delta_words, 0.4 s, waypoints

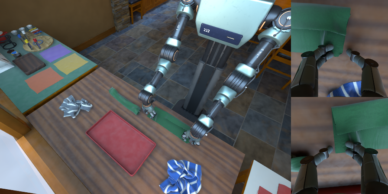R 29 926 567, 13 99 8, 78 -5 -63, 32, tips 0 -26 146, 12 23 147, -12 23 146. L 288 925 364, 4 99 13, 79 5 -61, 32, tips 0 26 146, 12 -23 147, -12 -23 147. Base. Camera 1724, 0 78 62, 100 0 0

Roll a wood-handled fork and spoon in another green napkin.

R right 4 down 4 near 2 tipnear 1 tipright 1 close 30t500518494i500486496m500486496 L left 4 down 4 away 5 tipaway 1 tipleft 1 close 27t500483494i500512497m500512496 B500500500
